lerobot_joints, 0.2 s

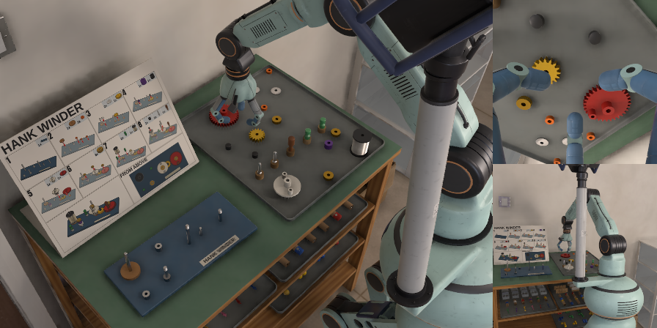R joints -13 34 90 -2 49 3, 510 122 86, -3 0 -100, 98 19 -3, 51, tips 0 -34 134, 29 17 135, -29 17 135. Torso joints 252. Base. Camera -310 821 1162, 49 -43 -76, -66 -75 0
{"j1.pos": -12.9, "j2.pos": 34.1, "j3.pos": 90.0, "j4.pos": -2.1, "j5.pos": 48.8, "j6.pos": 3.2, "grip.pos": 36, "thumb_x.pos": 0.0, "thumb_y.pos": -33.8, "thumb_z.pos": 134.4, "index_x.pos": 29.0, "index_y.pos": 16.9, "index_z.pos": 134.6, "middle_x.pos": -29.2, "middle_y.pos": 17.0, "middle_z.pos": 134.6, "t1.pos": 252.3, "forward.pos": 0.0, "left.pos": 0.0, "turn_left.pos": 0.0}

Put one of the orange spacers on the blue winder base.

{"j1.pos": -6.4, "j2.pos": 35.2, "j3.pos": 88.1, "j4.pos": -1.6, "j5.pos": 48.9, "j6.pos": -5.7, "grip.pos": 37, "thumb_x.pos": 0.0, "thumb_y.pos": -34.1, "thumb_z.pos": 134.6, "index_x.pos": 29.6, "index_y.pos": 17.4, "index_z.pos": 134.7, "middle_x.pos": -29.5, "middle_y.pos": 17.3, "middle_z.pos": 134.8, "t1.pos": 252.3, "forward.pos": 0.0, "left.pos": 0.0, "turn_left.pos": 0.0}
